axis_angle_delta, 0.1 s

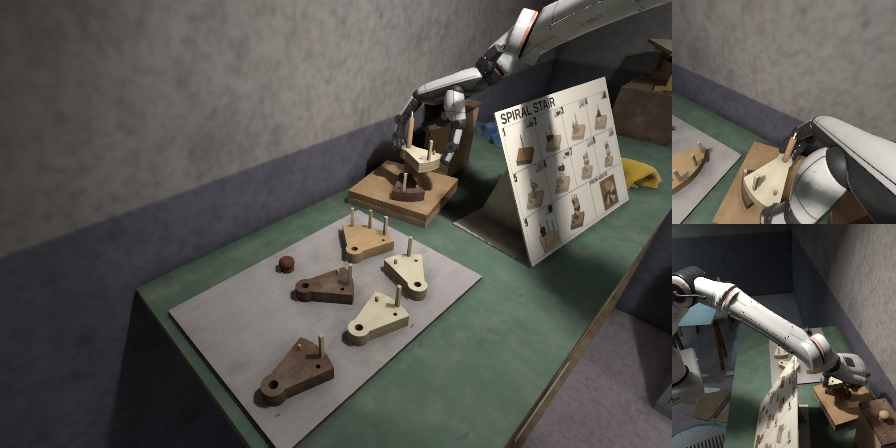R 655 -397 988, 9 33 -94, 97 -22 2, 91, tips 21 8 177, 34 122 178, 9 119 178, -14 61 79, -31 59 72. Base. Camera 446 425 1349, 38 -73 -56, -89 -46 -1

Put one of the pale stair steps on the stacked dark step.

position: 0.0 0.0 -3.4; rotation: -0.22 -0.90 -0.38 0.3; gripper: 7.6; thumb: 0.1 2.1 -0.1; index: -0.3 -1.2 0.0; middle: 0.1 -0.8 -0.1; ring: -0.1 0.0 0.0; little: 0.1 0.0 0.0
base: 0.0 0.0 0.0
